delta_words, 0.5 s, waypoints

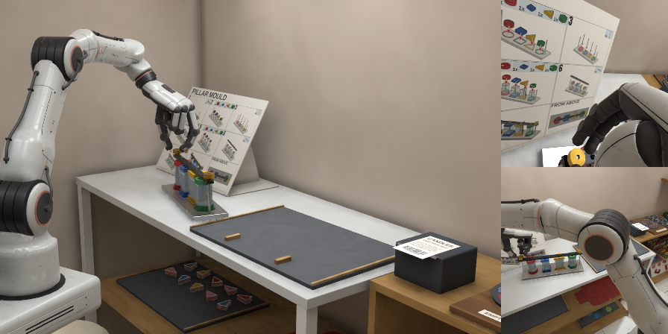R -215 413 1969, 0 100 -1, 97 0 -25, 26, tips 20 43 176, 33 90 178, 9 90 178, -14 60 80, -31 59 72. Base. Camera 1350, 0 24 97, 100 0 0

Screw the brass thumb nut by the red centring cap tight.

R up 5 near 2 ccw 48 tipleft 1 open 9t500496500i500504500m500504500r500498510l501495510 B500499500
